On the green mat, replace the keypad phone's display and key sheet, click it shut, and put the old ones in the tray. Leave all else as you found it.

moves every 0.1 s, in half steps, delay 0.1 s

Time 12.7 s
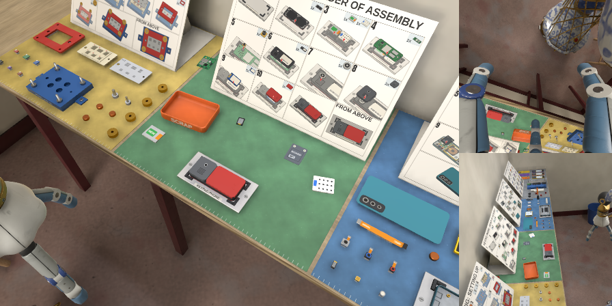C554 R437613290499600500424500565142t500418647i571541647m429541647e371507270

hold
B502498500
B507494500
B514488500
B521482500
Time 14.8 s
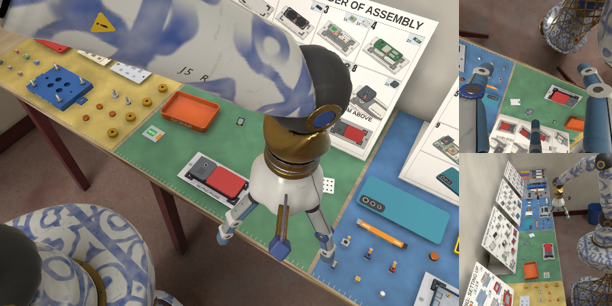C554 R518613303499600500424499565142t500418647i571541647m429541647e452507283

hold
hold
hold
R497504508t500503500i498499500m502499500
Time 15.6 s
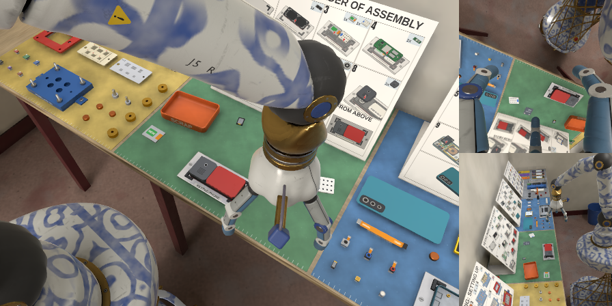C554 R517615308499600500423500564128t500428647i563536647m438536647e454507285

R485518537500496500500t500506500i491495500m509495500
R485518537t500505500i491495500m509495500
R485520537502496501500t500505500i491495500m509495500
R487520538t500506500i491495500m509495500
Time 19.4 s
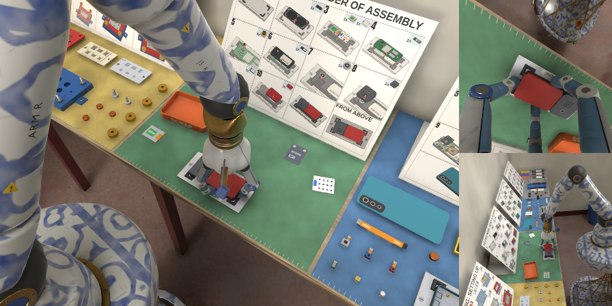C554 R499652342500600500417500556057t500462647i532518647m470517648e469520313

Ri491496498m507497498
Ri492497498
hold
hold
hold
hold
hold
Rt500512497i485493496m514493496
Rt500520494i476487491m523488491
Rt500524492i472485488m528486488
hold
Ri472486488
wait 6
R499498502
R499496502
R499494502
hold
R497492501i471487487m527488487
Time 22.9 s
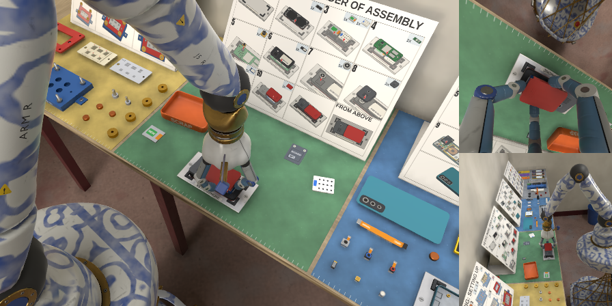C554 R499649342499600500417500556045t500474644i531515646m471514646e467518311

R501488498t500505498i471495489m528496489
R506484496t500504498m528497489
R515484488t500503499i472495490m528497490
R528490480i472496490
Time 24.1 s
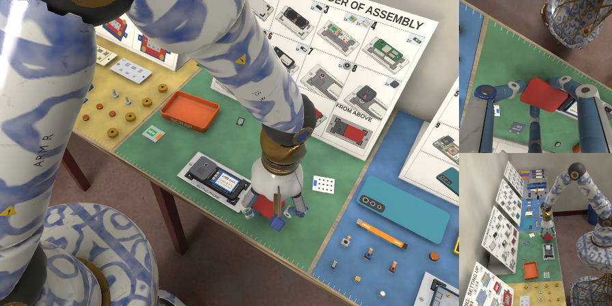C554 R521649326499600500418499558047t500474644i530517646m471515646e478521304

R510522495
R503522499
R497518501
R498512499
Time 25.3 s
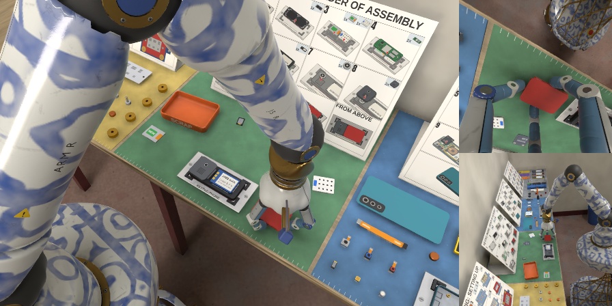C554 R524655324500600500418500558051t500472645i532517646m468516646e483524305

Rt500489501i509506501m492507501
Rt500490501i510507501m492508501
Ri508506501m493507501
Ri507505501
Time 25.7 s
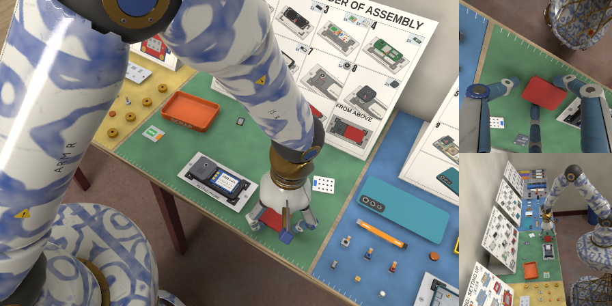C554 R524655324500600500418500558066t500461646i537521646m464520646e483524305

hold
Rm496503500
hold
Rm497502500
Rm499501500
Ri503503501m500500501
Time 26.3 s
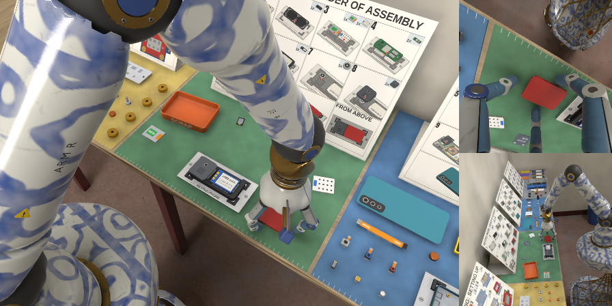C554 R524655324500600500418500558074t500459646i540523647m459524647e483524305

Rm501499501
hold
Ri503502500m502498500
Ri502502500
R498498499m503498500
R498488499m503497500
R495476502500508500500t500502501i497498500m504497500
R490466505500520500500m504497500
R483468511500538500500i496497500m504498500
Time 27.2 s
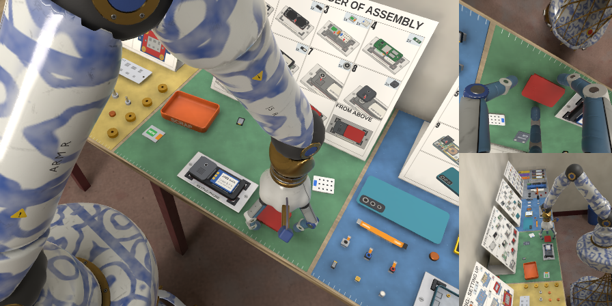C554 R523651325500600500421500561071t500459647i540524647m463521647e480522304

R477482517500558500500t500501500i496497500
R469492523499572502500i496497500
R464494525499580502500t500503499i497499499m503498499
R461494527500584500500t500500499i497499500m501500500
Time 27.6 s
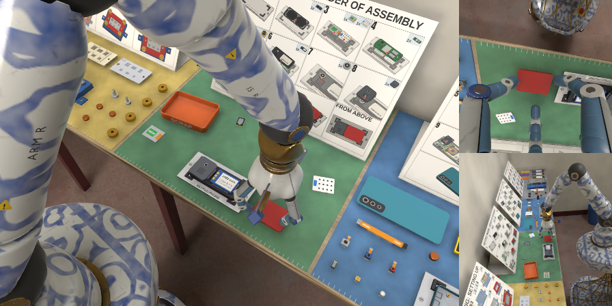C554 R518648328500600500448500586065t500461647i537521647m466520647e475520307

R463494527500586500500e457496532
R464494525500584500500t500499500
R464494525500584500500
R462494525499584502500
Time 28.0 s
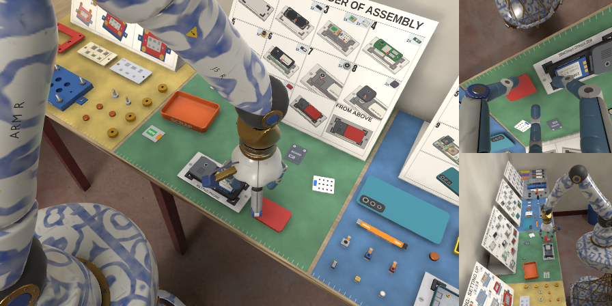C554 R511647334500600500508500600062t500461646i534520647m467520647e466519313

R462494525499584502500
R463494527500584500500
R463494527500586500500
R464494525500586500500
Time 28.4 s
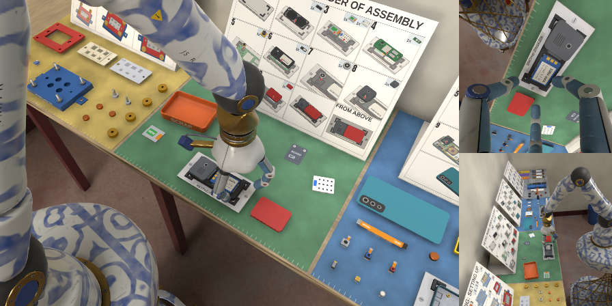C554 R502645340500600500570500571062t500461646i534520647m467520647e455518319

R464494525500584500500e452504521
R462494525500584500500e450504521
R462494525500584500500e452504517
R464492525500586500500e452506515
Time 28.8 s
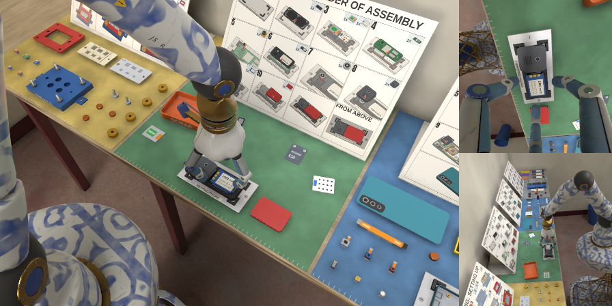C554 R495644345500600500597500524062t500461646i534520647m467520647e448519322

R464492525502584501500e452508515
R466498524502576501500
R472504520500564500500
R480510514500546500500
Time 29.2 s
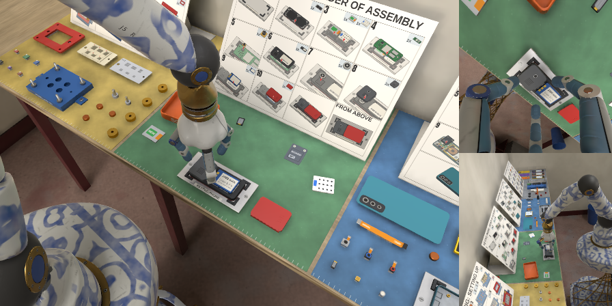C554 R486643350500600500591500459062t500461646i534520647m467520647e436521326

R489516507500526500500
R497516501
R500510500500502500500
hold
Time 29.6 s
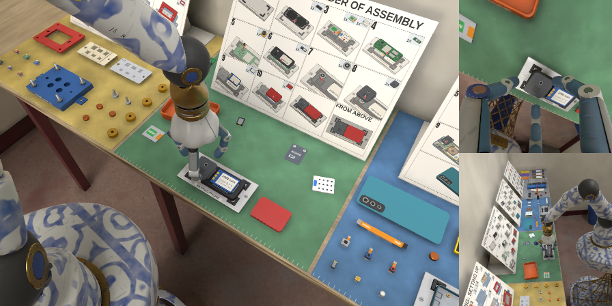C554 R484646352500600500583500444062t500461646i534520647m467520647e435523329

hold
R500498500
hold
hold
R500498500
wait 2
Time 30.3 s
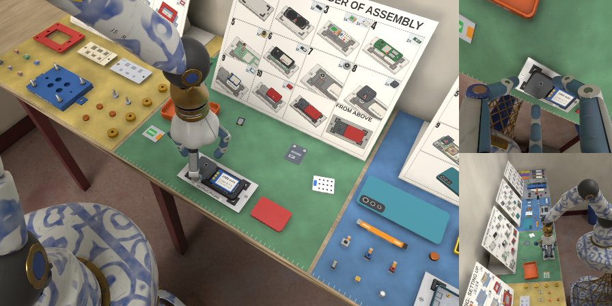C554 R484646352500600500583500444062t500461646i534520647m467520647e435523329

hold
R502506501500504500500
R502512501500508500500
R501520498500508500500
R501524498500508500500
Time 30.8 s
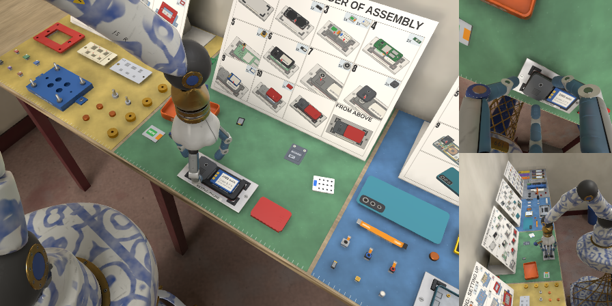C554 R485647352500600500581500441062t500461646i534520647m467520647e435524330

R501522498
R500516500t500502501i498498500m503498500
R500510500t500508501i493495500m507495500
R500506500t500512500i490494500m511493500
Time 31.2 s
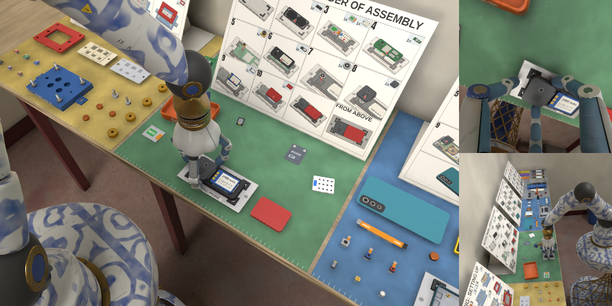C554 R485652352500600500579500439058t500464647i533519647m469518647e437526333

R500502500t500513500i500501500m504497500
Rt500513499m500501499
Rt500505500i495499499m505498499
Rt500501499i490495498m510495497
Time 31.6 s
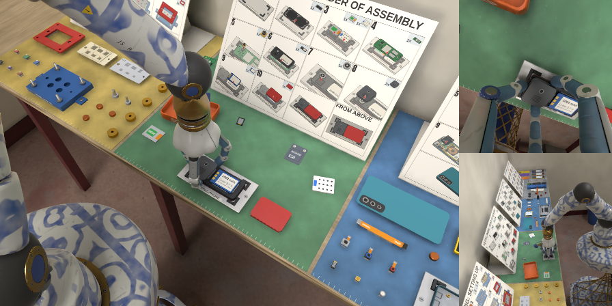C554 R484652352500600500579500439049t500477647i533519647m469518647e437526333

Rt500500498i487493497m513493497
Rt500501498i489494497m511494497
Ri489496497
hold
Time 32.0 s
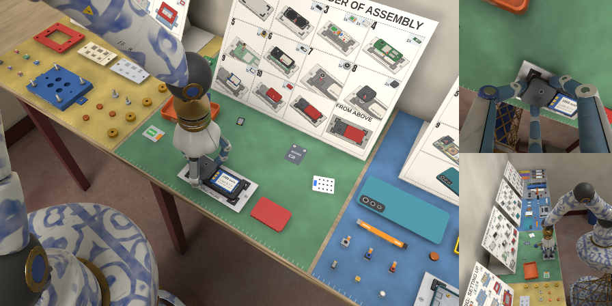C554 R485652352500600500579500439046t500476646i532516647m470516647e437526333

hold
hold
hold
Rt500507498i483492495m518492494
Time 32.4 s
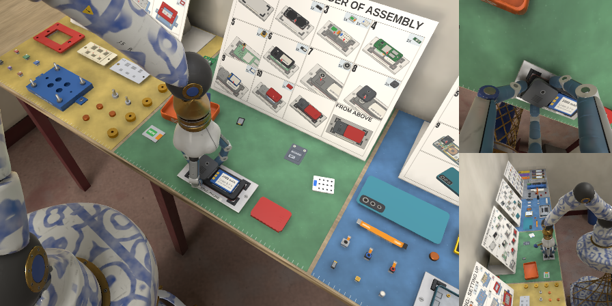C554 R485652352500600500579500439046t500476645i532516647m470515647e437526333

Rt500515494i473487489m527487488
Rt500518491i468484485m532484484
hold
Rt500509495i472488488m528487486
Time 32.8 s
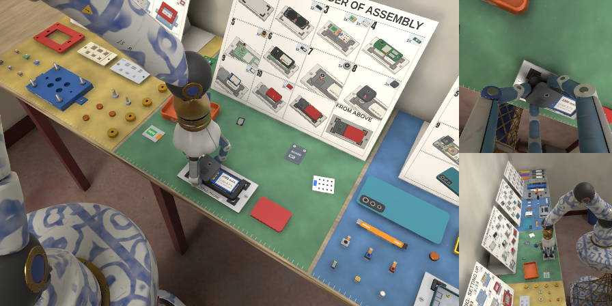C554 R485652352500600500579500439036t500483643i529512646m473512646e437526333

Rt500510495m527488487
Rt500511494i472489487m528488486
Ri471488486m529487485
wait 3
R499502502
R499500502
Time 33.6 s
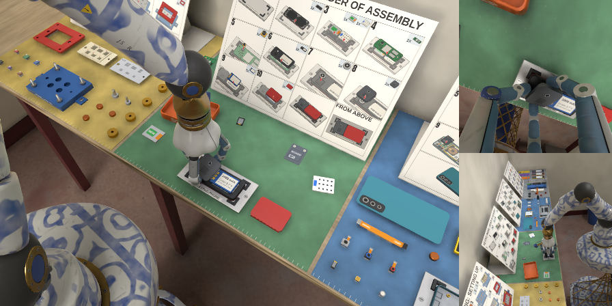C554 R485652352500600500579500439036t500482643i529512646m473512646e437526333

R497498501
R497496501
R499494502t500512494
R500492500
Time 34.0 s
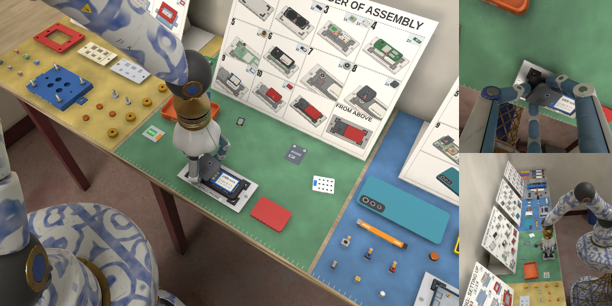C554 R485651352500600500579500439036t500483643i529511646m473511646e436526332

R500488500
R498488499
R500490500
R500492500
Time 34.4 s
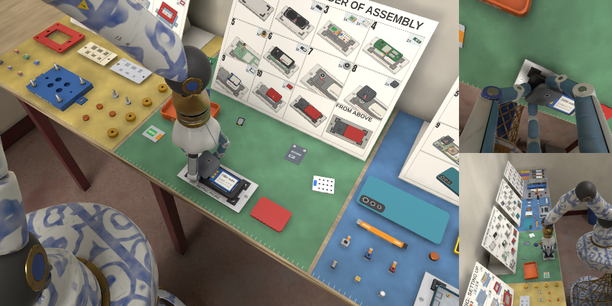C554 R485649352500600500579500439035t500483643i528510646m472510646e436525331

hold
R500498500
hold
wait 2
R502490501t500510495i473491488m528490487
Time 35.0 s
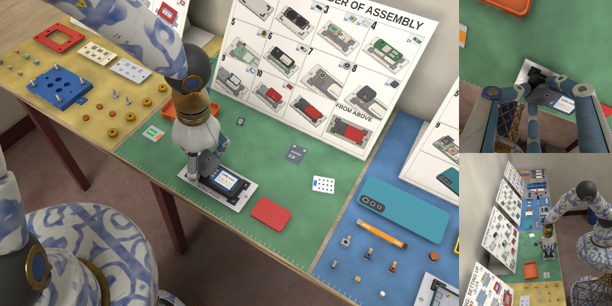C554 R485648352500600500579500439035t500483643i528510646m472510646e436525331

R505482498i474491489m527491488
R515480493t500508495i475492489m526491488
R531486485t500508496i476492490m525492489
R553494476500498500500
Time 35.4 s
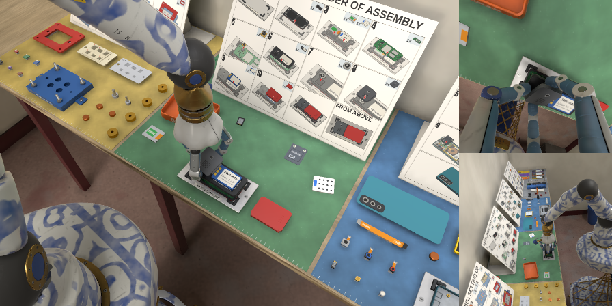C554 R487645351500600500579500439035t500483643i528510646m472510646e436523329

R571500468t500507496
R585504462500498500500t500507497
R593504458500496500500i477493491m524492490e563520514
R596504455498496499500
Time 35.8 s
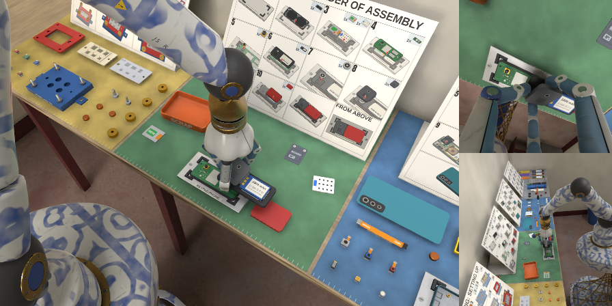C554 R502645344499600500580501440035t500483643i528510646m472510646e446524330

R596504457
R596504457501498498500
R594504457501496498500m524493490
R589504459
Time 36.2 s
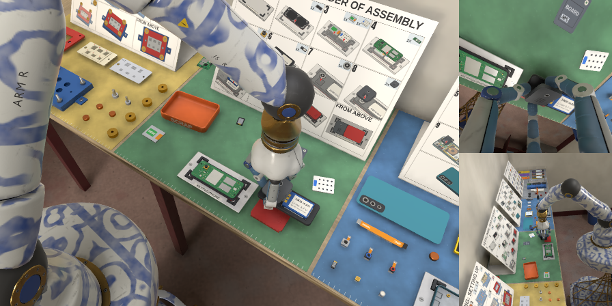C554 R523646335499600500582500442035t500483643i528510646m472509646e460529331

R581506463500498500500
R563512471
R543520481501498498500
R520528492
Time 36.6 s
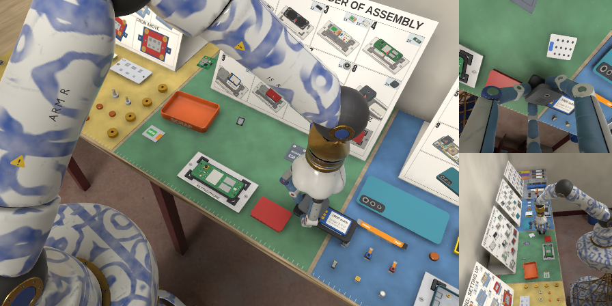C554 R538648328499600500583501444035t500483643i528510646m472509646e474535330

R507530498
R500526500t500503498
R500518500
R497518501
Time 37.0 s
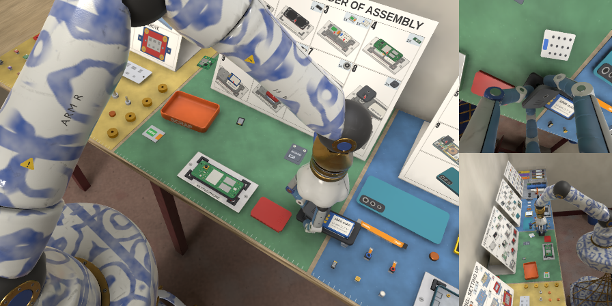C554 R540653327500600500583500444030t500489640i529506645m473505645e478538330

R497518501i479495492m522496491
Rt500493503i485499496m516500495
Rt500480505i497507500m502508500
Rt500472506i507513502m492514502
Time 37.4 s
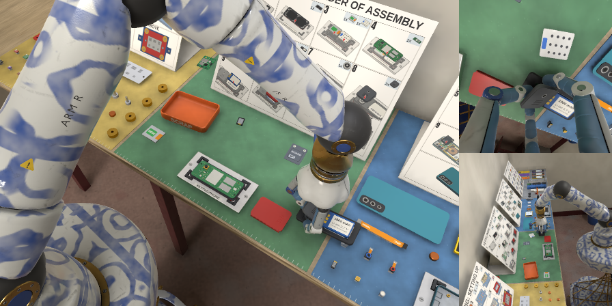C554 R540653326501600500583499444035t500482643i529505644m472504643e478538330

Rt500477504i509514503m490516503
Rt500486502i510514504m488516504
Ri505511502m494511502
Ri505509501m496509501
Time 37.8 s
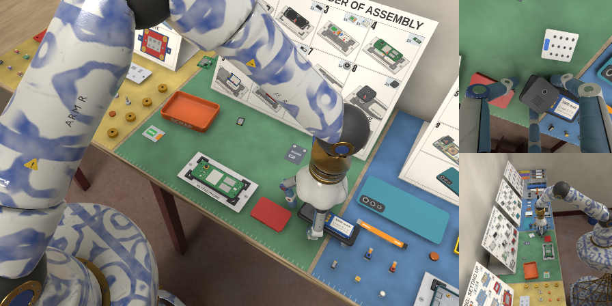C554 R540655327500600500583500444064t500459647i535518646m464519646e478539331

Ri504509501m496507501
Rm496506501
Rm497505501
hold
hold
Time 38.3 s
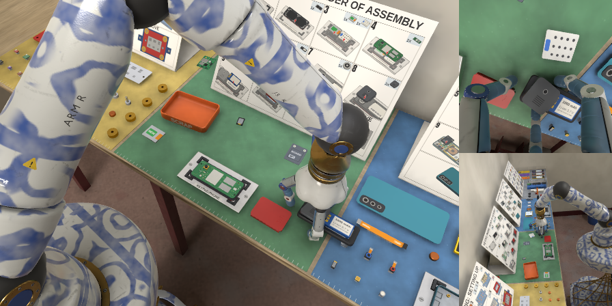C554 R540655327500600500583500444069t500458647i537522646m464522646e478539331

Rm497504501
Ri503504501
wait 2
R500494500t500496500i507506501m492506501
R500486500i508506501
R500474500t500496500i504501500m496502500e487492502
R500466500i499497499m501498499e485488501
R499462504m503496499
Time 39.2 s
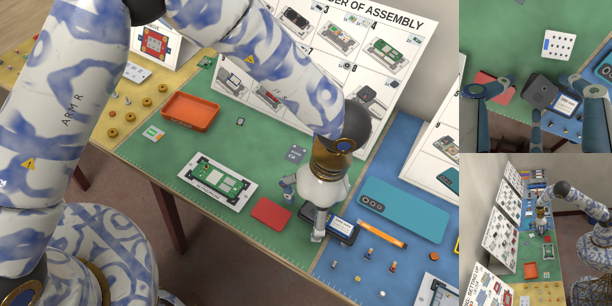C554 R540651327500600500583500444082t500454647i543527647m457527647e476537330

R500462506
R499466508
R500476506i499499500
R499488504
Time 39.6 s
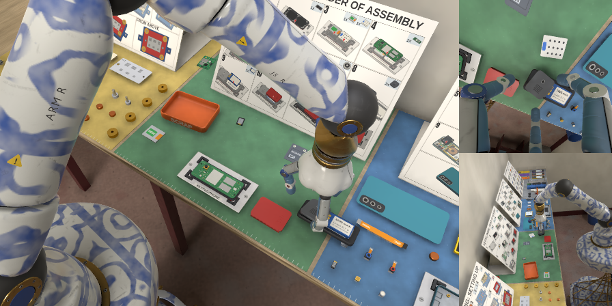C554 R539644328500600500583500444078t500454647i541524647m459523646e473534330

hold
hold
R500500500
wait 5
Rt500498501i501501501m499501501
Rt500489502i509505502m491505502
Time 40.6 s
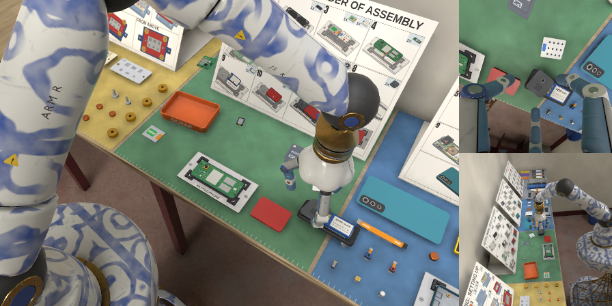C554 R539643328500600500583500444078t500453647i541524647m459523647e473534329

Rt500480502i520511502m480511502
Rt500470500i526515500m474515500
Ri523513498m477513498
Rt500485498
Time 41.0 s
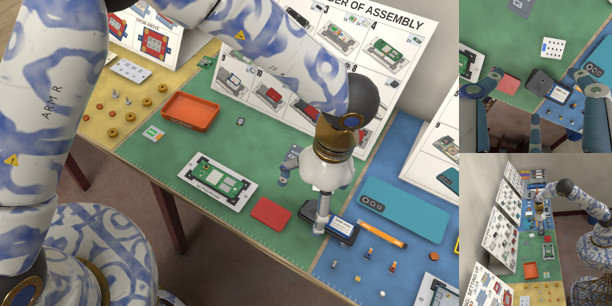C554 R539643328500600500583500444127t500429649i562536649m438535649e473534329

Rt500493498
hold
hold
hold
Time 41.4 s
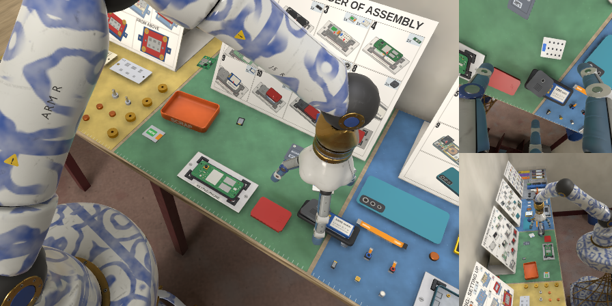C554 R539643328500600500583500444142t500418647i571541647m429541647e473534329

R500504500496504505500t500509500i495497500m505497500
R501506503491508507500t500513500i490495500m510495500
R502508505488512511500t500512500i490495500m510495500
R500508506487514512500t500509499i491495499m509495499
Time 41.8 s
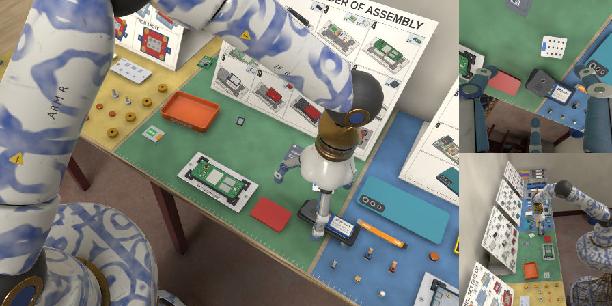C554 R539643329496600496581501441131t500428647i564537647m436537647e473536331

R501508504485516512500t500506500i491495499m509495499
R501508504485514512500t500505500i491494500m509494500
R501508504488512511500t500505500i490494500m510494500
R499508502490510509500t500506500i490494500m511494500
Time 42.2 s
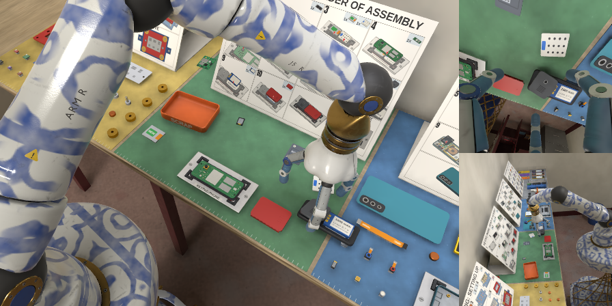C554 R539645330485598486573501432106t500436647i552530647m448530647e477545336

R499506502494506506500t500507500i490494500m510494500
R499502502t500508500i490494500m510494500
Rt500508500i490494496m510494496
Rt500508500i490494492m510494492
